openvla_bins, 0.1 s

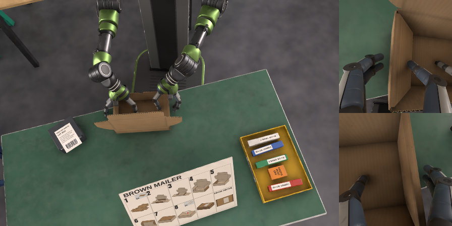R -223 0 1503, -2 76 65, -100 0 -3, 121, tips 0 -71 145, 12 67 147, -12 67 147. L -12 -26 1473, -3 75 66, -100 1 -7, 50, tips 0 34 146, 12 -33 147, -12 -33 147. Base. Camera 2210, -4 -37 -93

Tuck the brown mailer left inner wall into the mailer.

128 128 128 128 128 128 241 128 128 128 128 128 128 128 128 128 129 128 129 129 137 118 98 128 128 128 128 128 128 128 128 128 128 128 128
